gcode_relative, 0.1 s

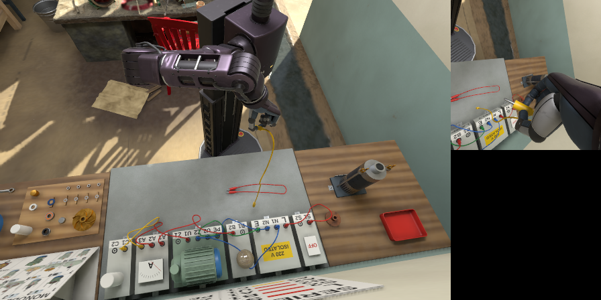R 331 -294 502, 29 -33 -90, 17 94 -29, 1, tips 14 27 90, 16 45 92, 5 37 53, -8 36 47, -18 35 43. Base. Camera 497 -602 1026, -31 33 -89, 68 73 3

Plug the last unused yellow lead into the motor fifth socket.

G91 G1 X2.5 Y-1.3 Z25.1 A-2.1 B-0.3 C-1.1 S0.0
